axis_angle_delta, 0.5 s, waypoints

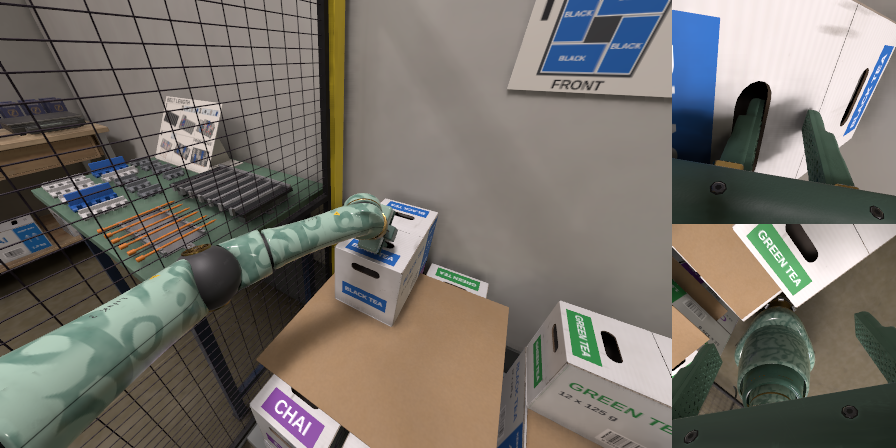R 274 -449 741, -1 1 -100, -65 -76 0, 110. L 777 62 588, 71 -19 -68, 66 -18 73, 33. Base. Head 17 33. Camera 206 26 995, 80 25 -55, 29 -96 0

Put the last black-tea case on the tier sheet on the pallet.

right position: -0.2 0.0 0.1; rotation: -0.05 -1.00 -0.05 0.1
left position: -2.5 -0.2 8.3; rotation: -0.32 -0.84 0.44 2.2; gripper: 2.9
base: 0.0 0.0 0.0
head: -0.1 -0.2
